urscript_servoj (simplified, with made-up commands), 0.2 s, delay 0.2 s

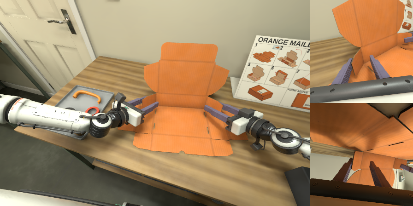R joints 73 67 -110 110 -48 -15 -51, 552 -194 852, 75 54 -38, -55 83 9, 58. L joints 76 49 -116 119 -21 -44 -70, 536 93 852, 80 -45 -39, -46 -88 9, 58. Torso joints 330. Base. Head 9 49. Camera 147 12 1296, 65 10 -75, 15 -99 0
right: servoj([1.2741, 1.1677, -1.9148, 1.9248, -0.8371, -0.2587, -0.8902])
right: rq_move(139)
left: servoj([1.3333, 0.8615, -2.0298, 2.0701, -0.3730, -0.7671, -1.2141])
left: rq_move(139)
set_torso([0.330])
set_base([0.000, 0.000, 0.0000])
set_head([0.1488, 0.8507])

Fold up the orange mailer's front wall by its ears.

right: servoj([0.9094, 1.2352, -1.4588, 1.8745, -1.3056, -0.0398, -0.5251])
left: servoj([1.3354, 0.9652, -2.0257, 2.0793, -0.4508, -0.6369, -1.1839])
set_head([0.1475, 0.8498])
